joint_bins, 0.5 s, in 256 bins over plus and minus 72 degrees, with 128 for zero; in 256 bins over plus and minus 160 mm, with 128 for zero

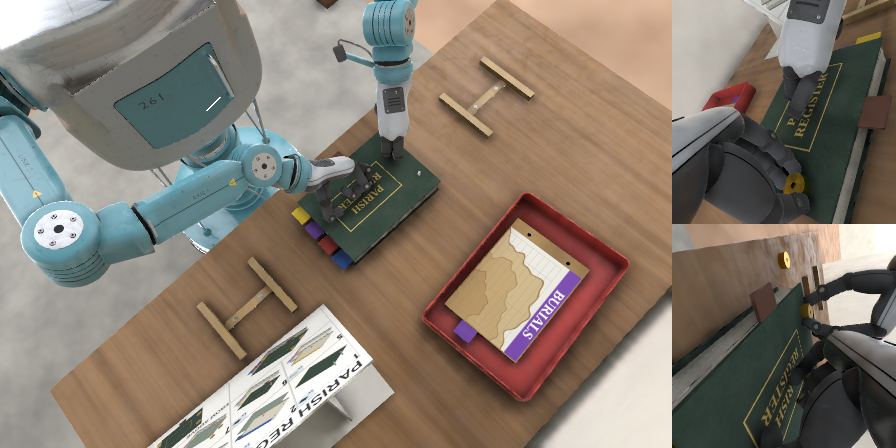R joints 104 5 -107 98 44 -39 13, 503 141 859, 58 5 -82, -9 100 0, 30, tips 16 16 107, 16 78 107, 6 44 74. L joints 88 80 -84 132 66 -52 29, 452 263 874, 0 0 -100, -87 50 -1, 15, tips 15 -29 124, 24 -61 125, 6 -58 124. Torso joints 213. Base. Camera 807 -22 1711, -33 12 -94, 59 80 -10

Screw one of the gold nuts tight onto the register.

128 128 128 128 128 128 128 81 127 129 128 127 128 128 128 128 128 128 127 129 117 160 133 76 0 128 126 126 128 128 128 128 129 127 128 128 128 128
